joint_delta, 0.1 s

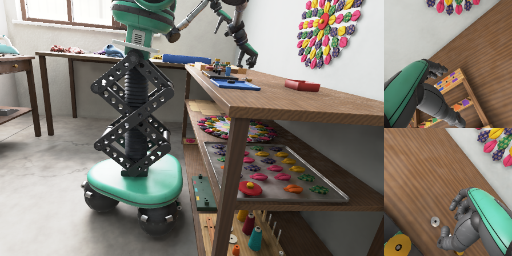R joints 97 24 -105 100 50 -60 74, 523 35 853, 0 0 -100, 95 31 -1, 21, tips 17 22 106, 17 72 107, 6 44 74, -10 40 66, -22 39 60. L joints 30 58 13 117 61 -99 16, 469 392 1051, 0 0 -100, -100 0 0, 96, tips 15 12 123, 21 -106 124, 4 -106 125, -13 -107 122, -28 -104 102. Torso joints 232. Base. Camera 119 -1169 916, 12 94 -31, 99 -10 9

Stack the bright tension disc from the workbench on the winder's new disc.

R472492490479464522508499t499500500m500500499l500500500 L499500501500501500500500 B500500500
